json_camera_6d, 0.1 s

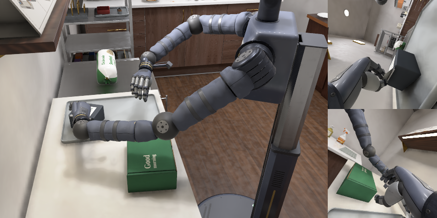R -82 -48 1286, -8 99 -12, -9 -12 -99, 47, tips 15 16 124, 21 78 125, 4 78 125, -13 78 121, -28 80 109. L -363 27 1306, -53 21 82, -18 92 -36, 5, tips 15 -36 125, 21 -56 126, 4 -56 126, -12 -55 122, -28 -56 109. Base. Camera 833, 1 -84 -54
{"right": {"position": [-0.082, -0.048, 1.286], "rotation": [0.993, 0.065, -0.103, -0.094, -0.123, -0.988], "gripper": 0.047, "thumb": [0.015, 0.016, 0.124], "index": [0.021, 0.078, 0.125], "middle": [0.004, 0.078, 0.125], "ring": [-0.013, 0.078, 0.121], "little": [-0.028, 0.080, 0.109]}, "left": {"position": [-0.363, 0.027, 1.306], "rotation": [0.826, 0.341, 0.449, -0.184, 0.916, -0.356], "gripper": 0.005, "thumb": [0.015, -0.036, 0.125], "index": [0.021, -0.056, 0.126], "middle": [0.004, -0.056, 0.126], "ring": [-0.012, -0.055, 0.122], "little": [-0.028, -0.056, 0.109]}, "base": [0.000, 0.000, 0.000]}

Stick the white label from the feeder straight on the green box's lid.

{"right": {"position": [-0.082, -0.048, 1.286], "rotation": [0.993, 0.065, -0.103, -0.094, -0.123, -0.988], "gripper": 0.047, "thumb": [0.015, 0.016, 0.124], "index": [0.021, 0.078, 0.125], "middle": [0.004, 0.078, 0.125], "ring": [-0.013, 0.078, 0.121], "little": [-0.028, 0.081, 0.109]}, "left": {"position": [-0.363, 0.029, 1.305], "rotation": [0.826, 0.340, 0.450, -0.184, 0.916, -0.355], "gripper": 0.000, "thumb": [0.015, -0.041, 0.125], "index": [0.021, -0.051, 0.126], "middle": [0.004, -0.051, 0.126], "ring": [-0.012, -0.051, 0.122], "little": [-0.028, -0.053, 0.109]}, "base": [0.000, 0.000, 0.000]}
